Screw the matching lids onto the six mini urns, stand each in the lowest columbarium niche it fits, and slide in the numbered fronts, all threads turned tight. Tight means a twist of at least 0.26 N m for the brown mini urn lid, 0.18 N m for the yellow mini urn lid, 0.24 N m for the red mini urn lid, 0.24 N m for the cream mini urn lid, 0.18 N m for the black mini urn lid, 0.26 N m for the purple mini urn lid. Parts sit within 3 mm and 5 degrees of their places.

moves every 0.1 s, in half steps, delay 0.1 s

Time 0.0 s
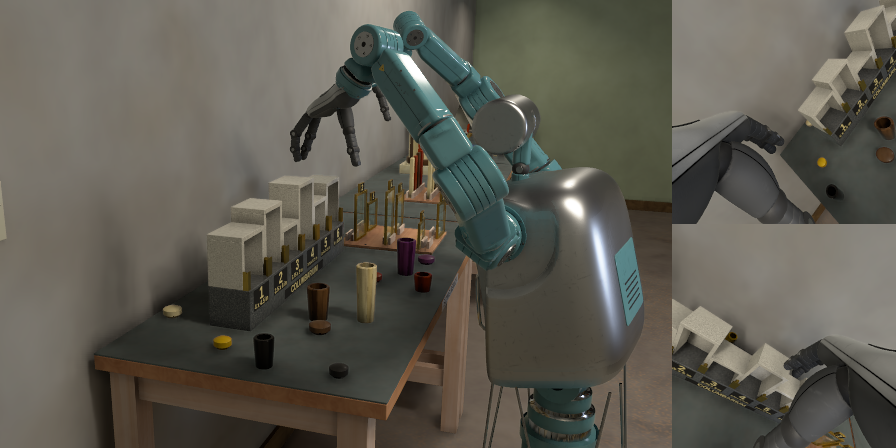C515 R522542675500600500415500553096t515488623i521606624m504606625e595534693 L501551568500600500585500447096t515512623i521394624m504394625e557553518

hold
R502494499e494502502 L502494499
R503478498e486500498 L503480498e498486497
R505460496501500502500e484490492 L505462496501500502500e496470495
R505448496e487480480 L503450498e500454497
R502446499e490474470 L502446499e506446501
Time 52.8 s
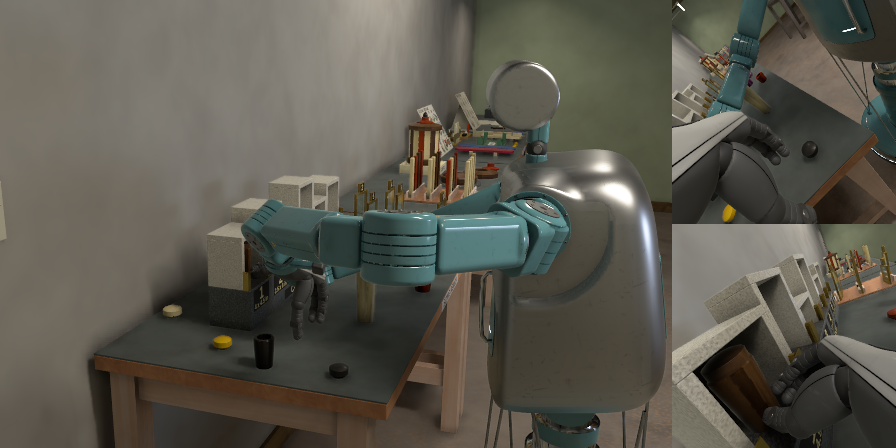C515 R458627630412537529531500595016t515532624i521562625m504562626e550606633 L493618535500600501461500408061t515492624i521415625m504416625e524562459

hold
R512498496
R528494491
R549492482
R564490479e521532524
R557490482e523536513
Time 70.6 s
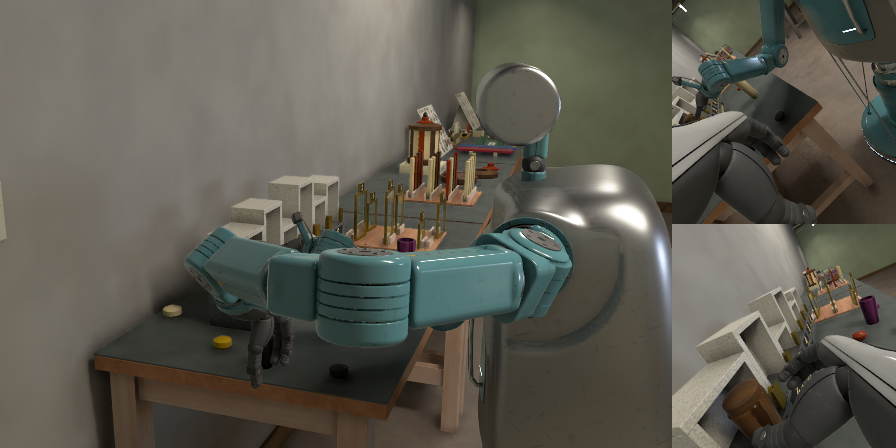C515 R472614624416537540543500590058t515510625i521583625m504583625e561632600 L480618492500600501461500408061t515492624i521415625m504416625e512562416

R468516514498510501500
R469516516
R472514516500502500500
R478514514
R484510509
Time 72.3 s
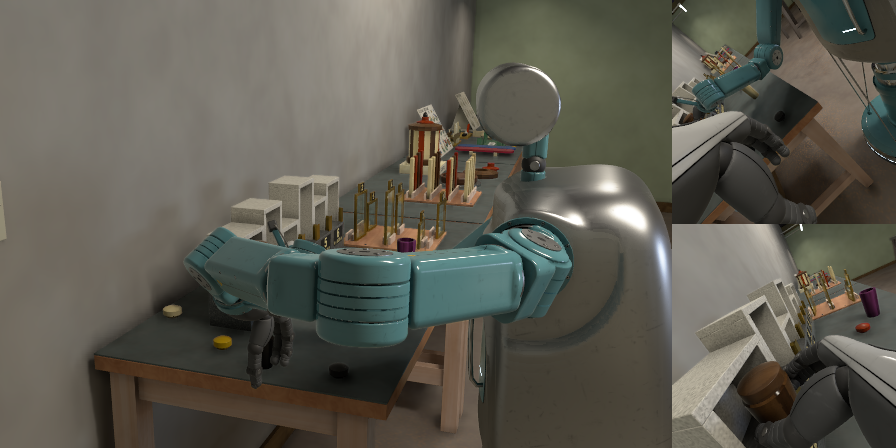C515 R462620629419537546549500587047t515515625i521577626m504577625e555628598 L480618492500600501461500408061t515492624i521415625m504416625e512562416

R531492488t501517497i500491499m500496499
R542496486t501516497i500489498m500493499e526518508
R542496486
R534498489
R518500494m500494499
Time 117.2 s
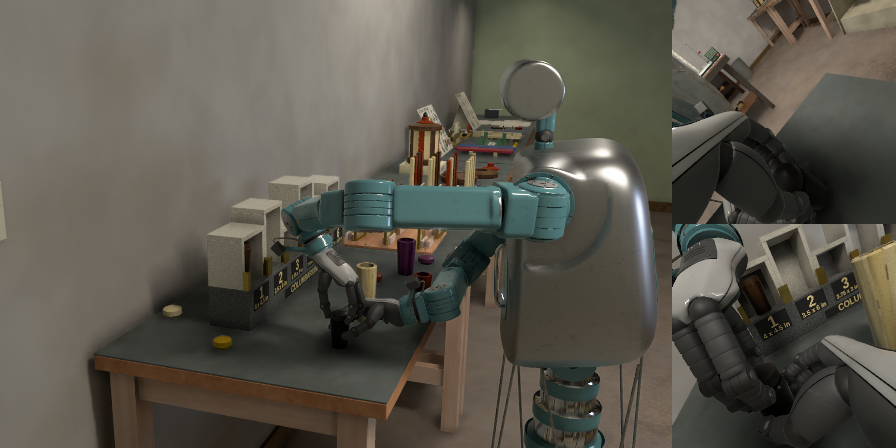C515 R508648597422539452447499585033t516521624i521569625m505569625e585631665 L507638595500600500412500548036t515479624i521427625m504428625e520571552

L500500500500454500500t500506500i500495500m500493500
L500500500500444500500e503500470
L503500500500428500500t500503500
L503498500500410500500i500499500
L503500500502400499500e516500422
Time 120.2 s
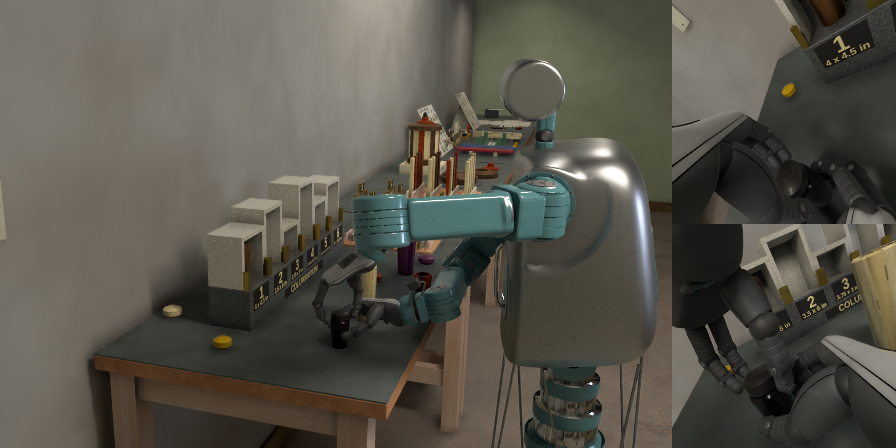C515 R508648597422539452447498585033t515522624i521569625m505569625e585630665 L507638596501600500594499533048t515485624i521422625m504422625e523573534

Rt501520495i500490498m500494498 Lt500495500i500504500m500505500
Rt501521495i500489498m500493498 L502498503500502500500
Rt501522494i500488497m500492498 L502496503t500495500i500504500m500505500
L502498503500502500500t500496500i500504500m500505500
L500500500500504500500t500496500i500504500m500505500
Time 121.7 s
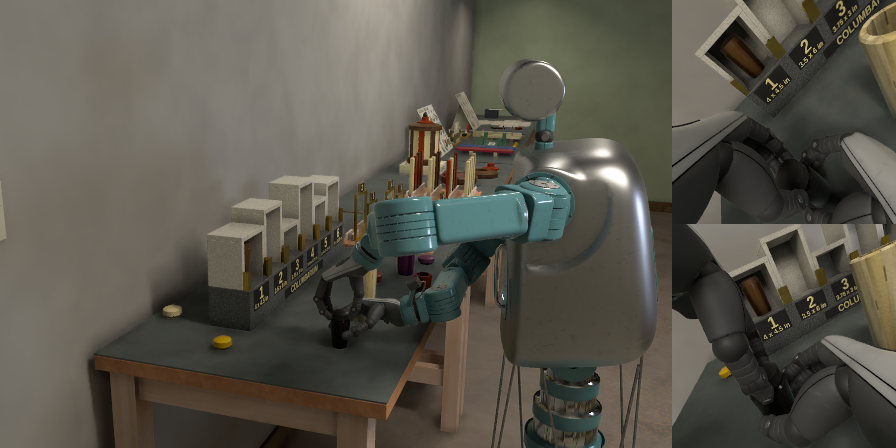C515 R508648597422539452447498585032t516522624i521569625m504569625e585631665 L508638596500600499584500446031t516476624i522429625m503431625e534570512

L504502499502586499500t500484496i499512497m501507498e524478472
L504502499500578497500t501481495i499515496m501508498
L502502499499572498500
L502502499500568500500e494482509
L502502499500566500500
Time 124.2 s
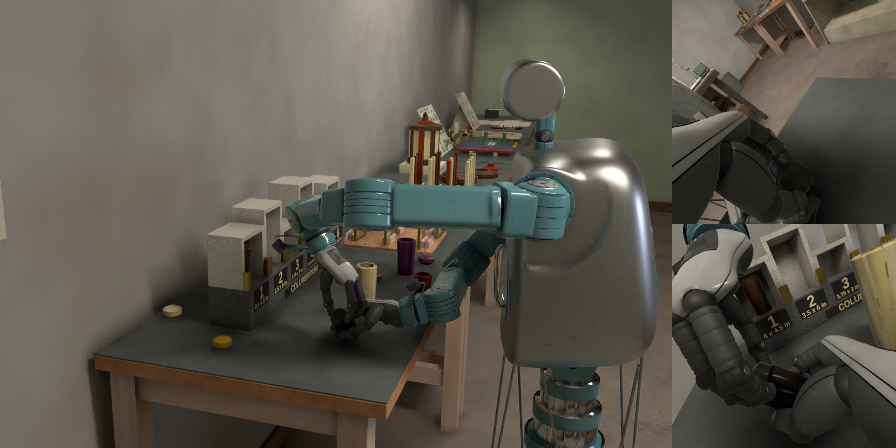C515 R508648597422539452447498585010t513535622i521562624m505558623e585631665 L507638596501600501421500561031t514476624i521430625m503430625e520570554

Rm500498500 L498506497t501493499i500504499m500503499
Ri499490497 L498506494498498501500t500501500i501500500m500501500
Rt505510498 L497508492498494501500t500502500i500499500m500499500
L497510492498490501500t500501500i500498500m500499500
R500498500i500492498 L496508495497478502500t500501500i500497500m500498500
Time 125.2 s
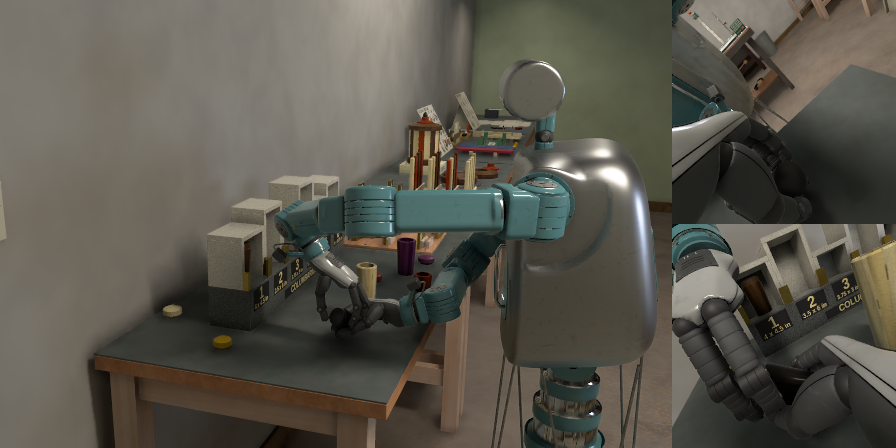C515 R508648597422539452447498585006t516537622i521560624m505556623e585631665 L507639594500600500401500517048t515485624i522423625m504420625e520572546

L503500500500404500500i499499500m500502500
L503500500500402500500m499504500e519496423
Rt501505499 L500502503501400502500
Rm500499500 L496500505501400502500m498508499
L496498508502398503500m496510499e536490419
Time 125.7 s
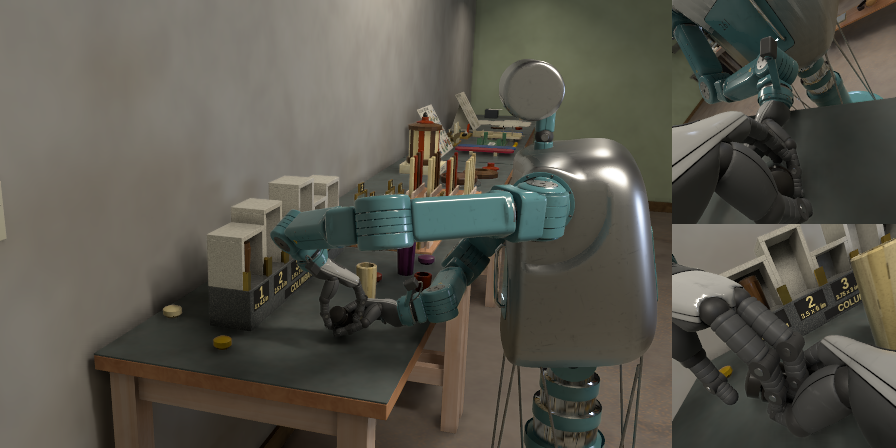C515 R507648599422539452447498585005t516540622i522564625m505557623e585631666 L509639593501600498424500435050t515485624i521424625m509416626e526572526

Rt501505498 L493498510504398505500m495511499e540482424
L487498513504398505500i500496501m493510499e539480435
L484498512502400506500e532480453
L484500509500410507500m494497502e524474469
L489506506501424504500i500498500m496489504e517470482
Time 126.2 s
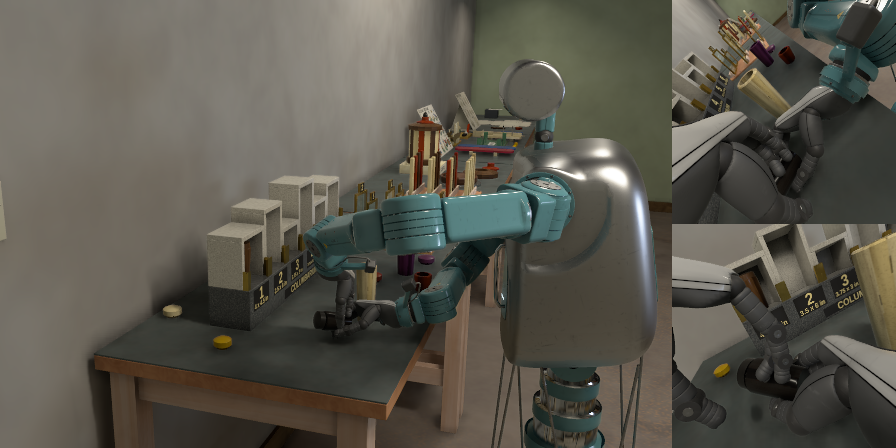C515 R506650599422540452447500585006t516543620i520574627m505555623e585631666 L509638594501600499492499400039t515485624i522425625m505436621e535568512

L492510503500432503500m496485505e510484490
L497512502498434501500i499489501m497483504e507508490
Ri501480495 L497516502497432500500i499485502m498482504e500524497
L494514502496428501500i499482502m499482504e492522509
Rt500501500 L496516501496420501500i499480502m499482504e483522518
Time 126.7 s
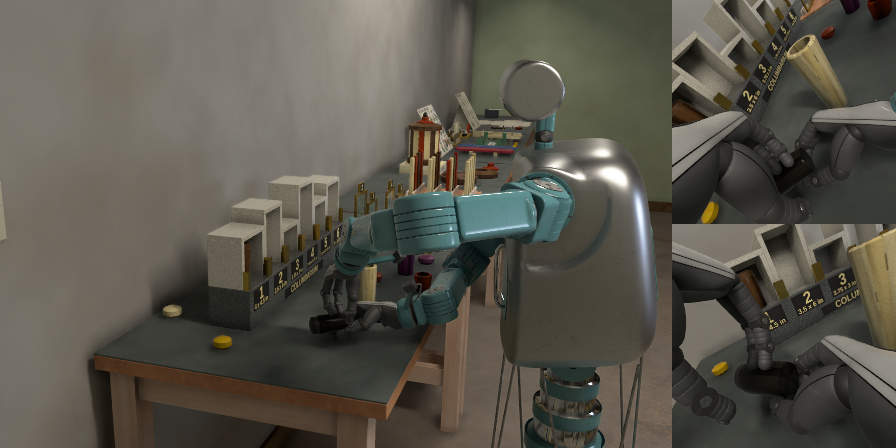C515 R507651599422541452448500585002t516545620i519568626m505555623e585631666 L508637595500600501557501418041t515485624i521432623m502426624e539567507

Rm500499500 L496518501496408501500i500478502m500485503e468520540
Ri501487496 L497520500496402498500i500480501m500492501
Rt500502500i500495499m500499500 L494504502497400502500i501501500m502505499
Rt499489504i500506502m499504502 L496500501497400502500i501509500m503509499e450510586
Rt499494504i501501502m499499502 L496498501497402502500i501511500m502509499
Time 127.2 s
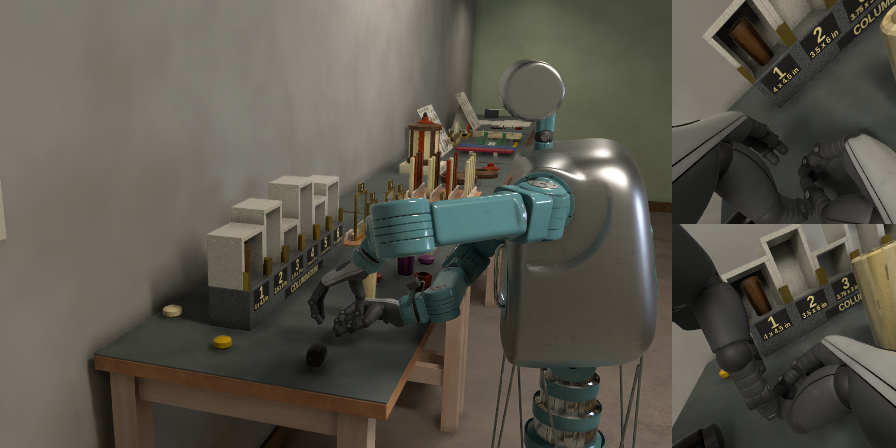C515 R508648597422539452447498585000t516543621i521556624m504555623e585631665 L507639595501600500600499491054t513485624i521416625m503417626e529571522

Rt499496503 L497498502498414501500t502499500i500506500m501505499
Rt500502501i500497500m500496500 L498500501498442501500t503499500
Rt500504500i500495500m500496500 L500500500497474502500e489498529
Rt500504500 Lt501500500
Ri500496500
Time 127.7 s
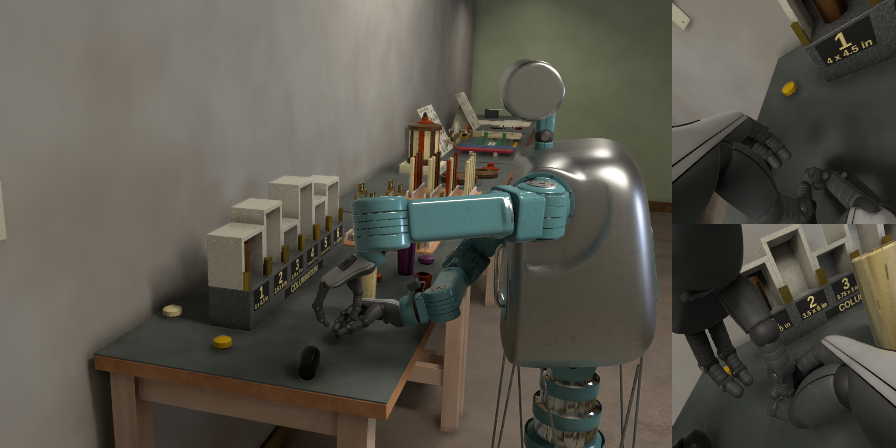C515 R508648597422539452447498585000t515541624i521553626m504552625e585631665 L507639595500600500594500534047t516484624i521421625m504422625e523573534

R500500500t501505499i499497499m501498500 L500500500500500500500t499500500
R506496498t502512496i499493497m501496498 L500492500
R516490495t502514495i499491497m501495498 L500482500
R530480490t501505498i500497499m500499499 L500466500
R540474487t501503499i500498499e523518490 L500452500
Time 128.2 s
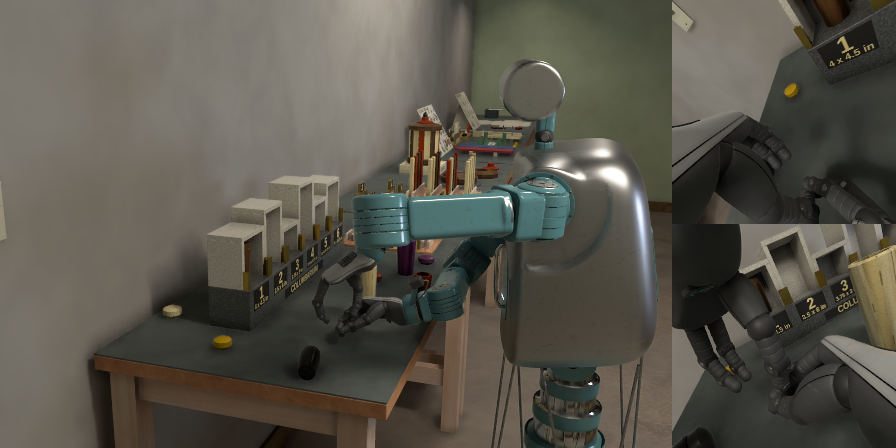C515 R511645596422539452447498585000t515543624i521552626m505550625e586631665 L507635595500600500594500534047t515484624i521421625m504422625e524571533

R537476486t500502499e526518488 L500454500
R528482491i500498499m500499500 L500466500
R514490495 L500482500
hold
hold
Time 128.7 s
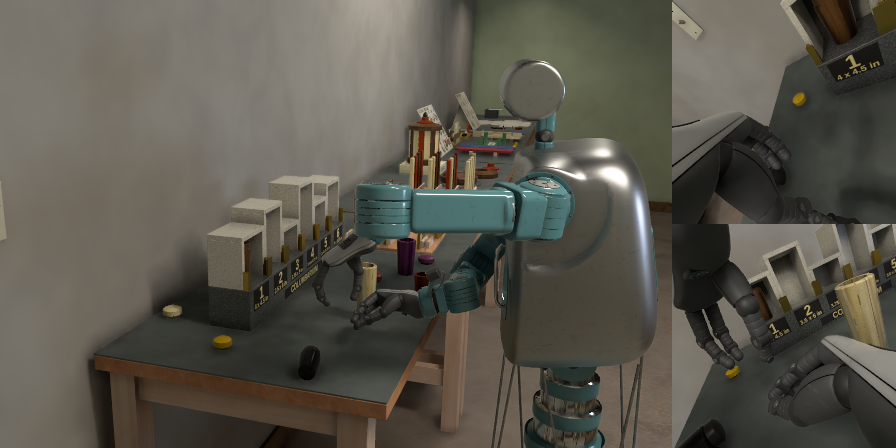C515 R517641594422539452447498585000t515542624i521553625m504550625e589634663 L507628595500600500594500534047t515484624i521421625m504422625e524567532

R500500500
hold
R502500499
R500500497
Rt501504499
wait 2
B500503500
B500514500
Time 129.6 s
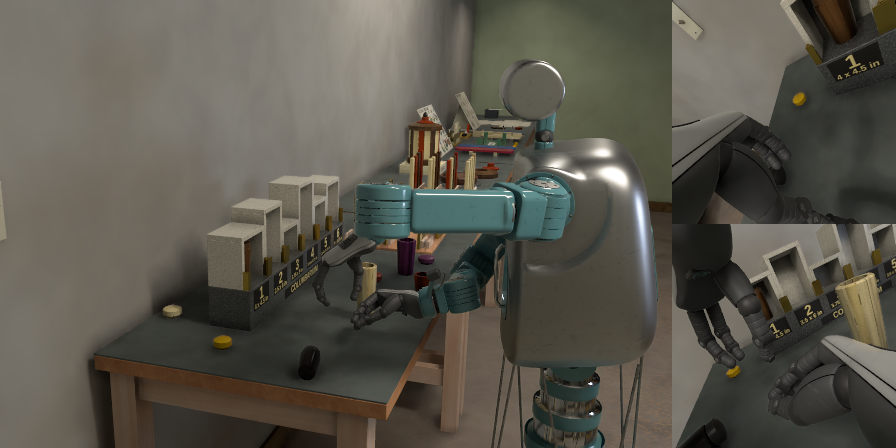C515 R517641593422539452447498585000t515543624i521553625m504550625e589634663 L507628595500600500594500534047t515484624i521421625m504422625e524567532

B500528499
B500536499
B500532499
B500518500
hold
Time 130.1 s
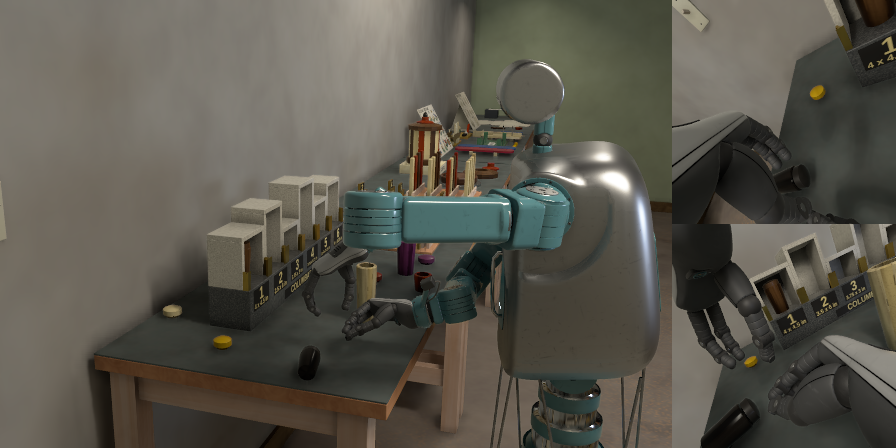C515 R512642579422539452447498585000t515543624i521553625m504550625e585634648 L502628581500600500594500534047t515484624i521421625m504422625e519567518

hold
hold
hold
hold
hold
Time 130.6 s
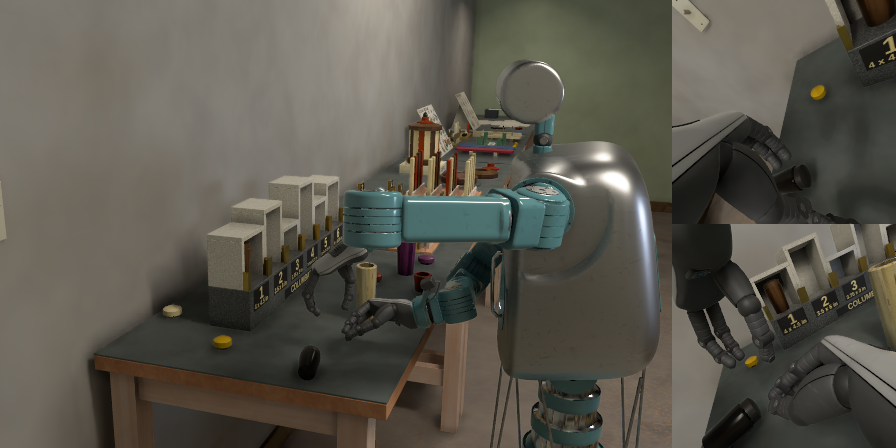C515 R513641580422539452447498585000t515543624i521553625m504550625e585634649 L502628582500600500594500534047t515484624i521421625m504422625e519567519

R497494512502498499500t500503499 L499502498t500505500i500496500m500496500
R496488528505496496500 L498502497497502500500t500507500i500494500m500494500
R493474553508494494500 L496504495494506499500i500495500
R490460573510494493500t501504499e485490572 L494506495494508499500
R489446581510496493500e482482575 L491510492494510499500
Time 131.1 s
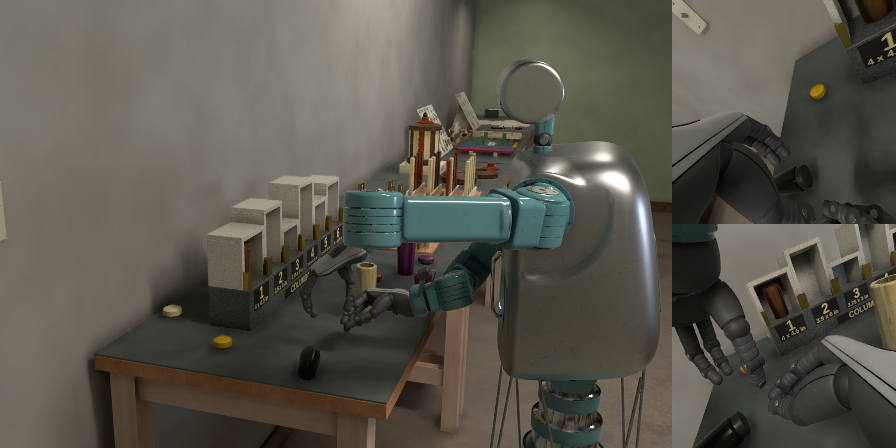C515 R511636590425544451444496583000t515543624i521553625m504550625e583633659 L502629581500600497595500531059t515490624i521416625m504416625e519568518

R490436583509500496500e483478566 L489512489492512499500
R494430580509504498500e484476555 L487514487489514499500
R494426578509506498500e484476548 L486514485487516500500
R494426575507508500500t500503499e483474541 L486514485487518500500
R497426575507510502500e484474538 L488514484489516499500
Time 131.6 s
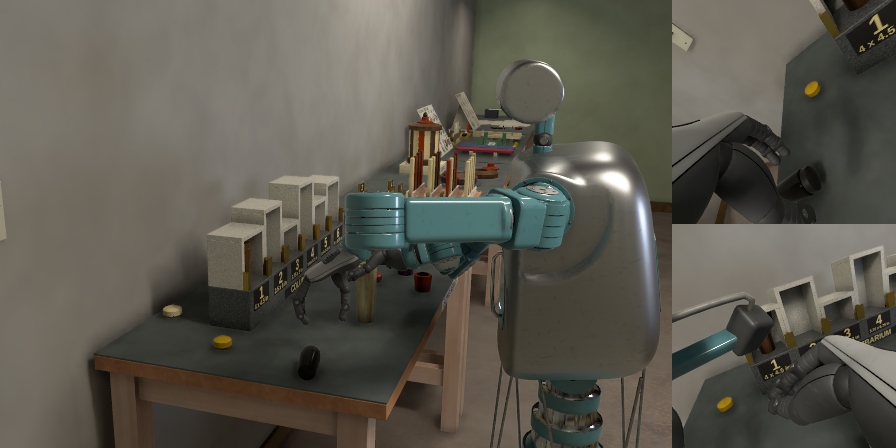C515 R509618611425550457446491584000t515543624i521553625m504550625e578627674 L498632577500599487598502517060t515491624i521416625m504416625e520568516

R497428578505514504500e488474537 L486514485489516499500
R496432581504516505500e491474537 L486516485488516497500
R497440585502516506500e496476541 L487516487487516500500
R498450590500518507500e504482545 L489516486487516500500
R496470594496518508500e518490549 L489514486489516499500
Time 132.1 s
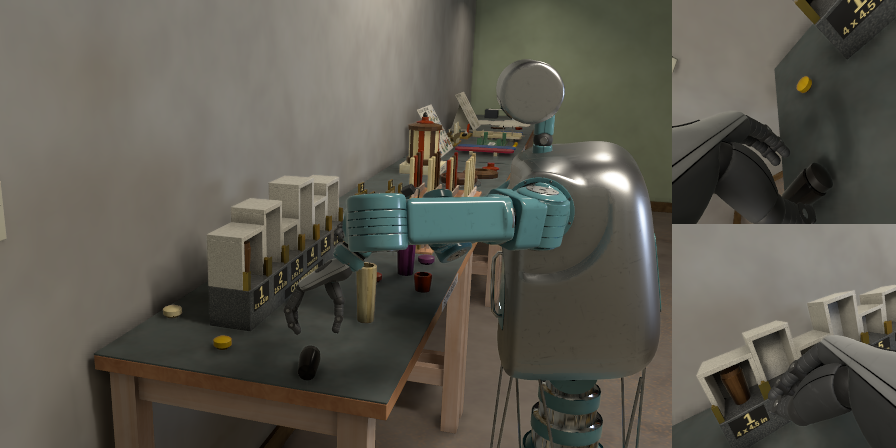C515 R508602634418547469458487590000t515543624i521553625m504550625e577621685 L495636573499597476600502503060t515491624i521416625m504416625e521568514

R496492596493518508500e536500553 L489512486490514497500
R497528591489516506500e556514553 L490510490492512499500
R495558579488512504500e568522549 L492508493493510500500
R495576566488510504500e572524541 L496506495
R494576555488506504500e566520533 L498504497497502500500
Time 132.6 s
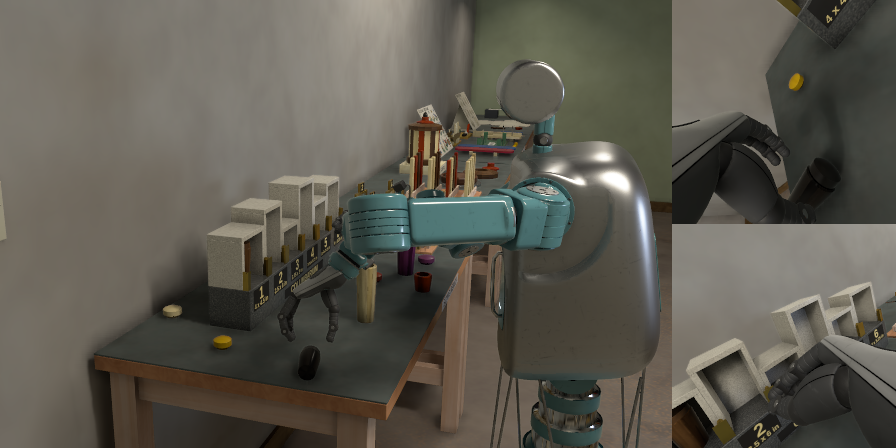C515 R506608655412541475470493595000t515543624i521553625m504550625e587623696 L493639570497595469600500493060t515491624i521416625m504416625e521569513

R496558538491504502500
R498538524494502499500
R500518510497502500500
hold
R500500500 L500500500
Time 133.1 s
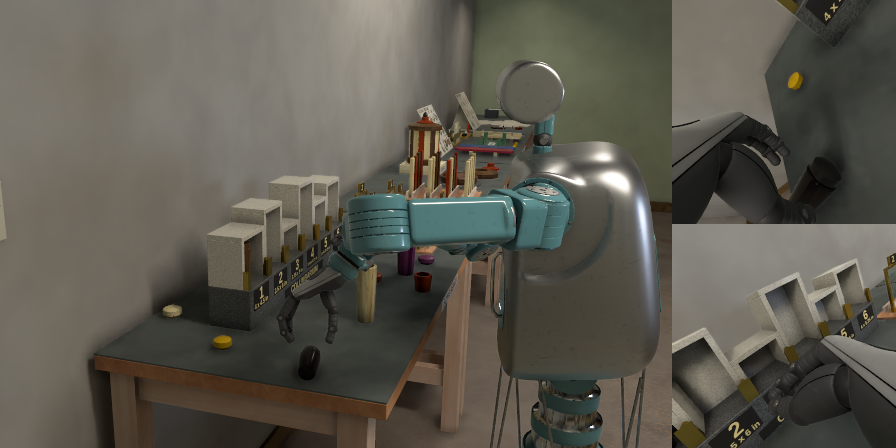C515 R506619662411539475473498596000t515543624i521553625m504550625e598626701 L493639569497595468600500492060t515491624i521416625m504416625e521569513

hold
hold
L499512496t500497500i500501500
L499526488t500493500i500504500m500502500
L499540483t500497500i500502500
L500548480t500496500i500502500
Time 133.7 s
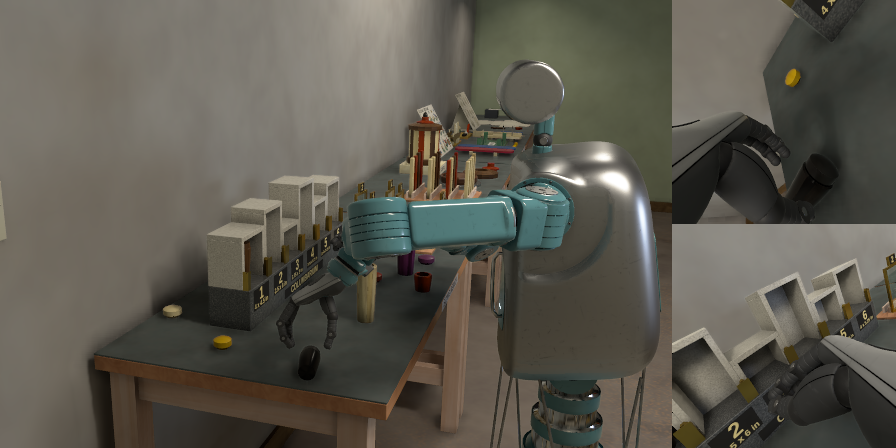C515 R506619662411539475473498596000t515543624i521553625m504550625e598626701 L492644567498595468600500492053t515486624i521418625m504417625e522571512

L498542484t500501500m500502500
L497532487
L500518493
hold
L500500500
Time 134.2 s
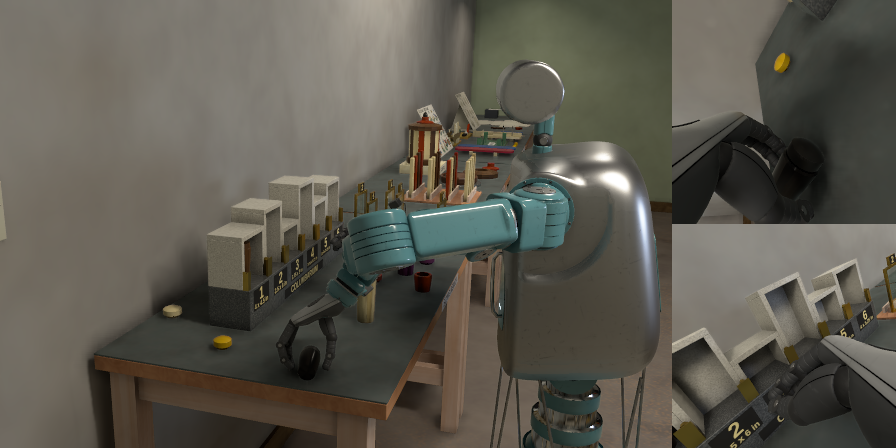C515 R506619662411539475473498596000t515543624i521553625m504550625e598626701 L492651565497595468600500492053t515487624i521419625m504419625e522575510

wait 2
Lt500495500i500505500m500505500
hold
Li500505500m500505500
Lt500496500i500505500m500505500
Li500505500m500505500
L500498500t500497500i500505500m500505500
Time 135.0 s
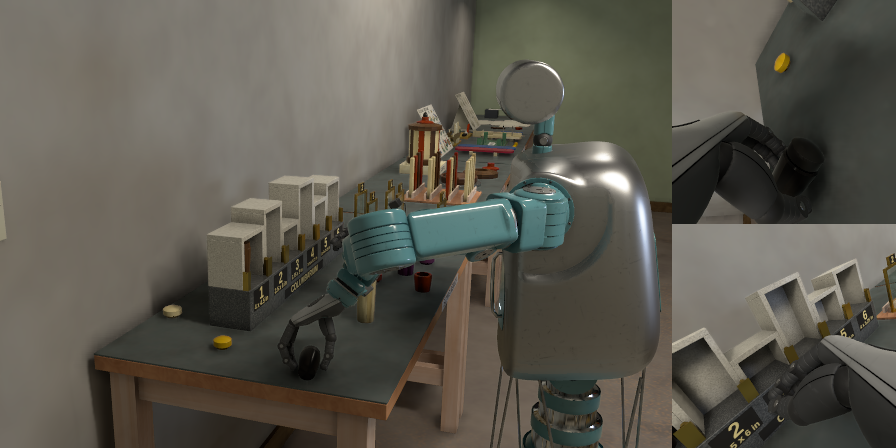C515 R506619662411539475473498596000t515543624i521553625m504550625e598626701 L492651565497595468600500492040t515481624i521426625m504426625e522575510

L500492500t500497500i500505500m500505500
L500484500t500496500i500505500m500505500e500484497
L500470500t500501500i500499500m500505500
L500462500t500494499i500504499m500501499
L500466500t501484496i500510497m500503498
